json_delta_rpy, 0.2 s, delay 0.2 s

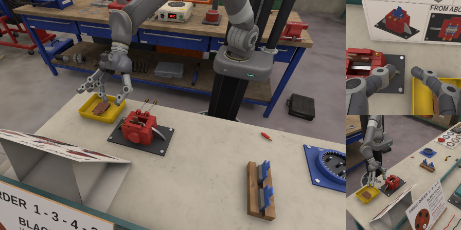R 642 -392 159, 64 5 -77, 9 -100 2, 28, tips 0 -27 176, 30 118 162, 0 25 178, -30 125 157. Base. Camera 1037 27 610, -64 -27 -72, -38 92 0

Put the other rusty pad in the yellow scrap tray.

{"arm": {"position": {"x": 0.9, "y": 38.6, "z": -5.1}, "rotation": {"roll": -0.1, "pitch": -3.3, "yaw": -1.2}, "grip": 0.19}}
